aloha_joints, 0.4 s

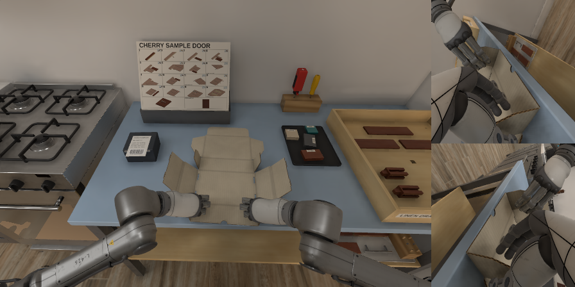R joints 15 49 -58 133 16 -48 -22, 470 -108 47, 59 0 -81, 1 100 0, 37, tips 14 24 134, 25 77 136, 6 78 135, -11 78 132. L joints 7 39 -45 134 24 -57 -39, 471 107 47, 58 1 -81, 0 100 1, 37, tips 14 -24 134, 25 -77 135, 6 -78 136, -11 -78 131. Torso joints 768. Base. Camera 135 6 670, 71 5 -70, 7 -100 0
[0.123, 0.678, -0.787, 2.332, 0.417, -1.000, -0.683, 0.36, 0.014, -0.024, 0.134, 0.025, -0.077, 0.135, 0.006, -0.078, 0.136, -0.011, -0.078, 0.131, 0.268, 0.852, -1.014, 2.319, 0.277, -0.835, -0.387, 0.36, 0.014, 0.024, 0.134, 0.025, 0.077, 0.136, 0.006, 0.078, 0.135, -0.011, 0.078, 0.132, 0.768, 0.000, 0.000, 0.000]

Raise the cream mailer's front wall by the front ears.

[0.123, 0.678, -0.787, 2.333, 0.418, -1.000, -0.683, 0.20, 0.016, -0.033, 0.134, 0.025, -0.069, 0.136, 0.006, -0.067, 0.136, -0.011, -0.070, 0.131, 0.269, 0.852, -1.014, 2.319, 0.278, -0.836, -0.387, 0.21, 0.016, 0.032, 0.134, 0.025, 0.066, 0.136, 0.006, 0.069, 0.135, -0.011, 0.068, 0.132, 0.768, 0.000, 0.000, 0.000]
